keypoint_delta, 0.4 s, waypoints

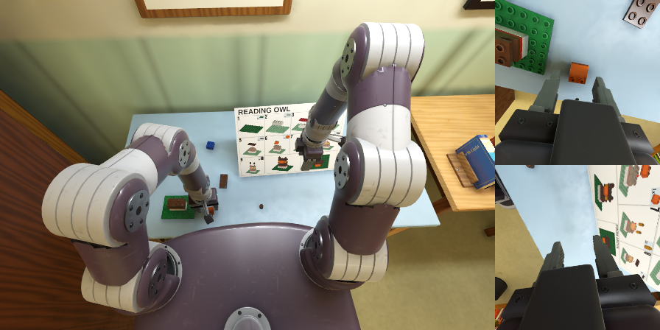R 194 704 403, 0 100 0, -1 0 100, 49. L -152 867 291, 0 100 0, 99 0 16, 54. Base. Camera 917, 0 88 48, 100 0 0

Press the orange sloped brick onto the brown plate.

R500500500499500500499500500 L501504498501500501501501503 B500500500
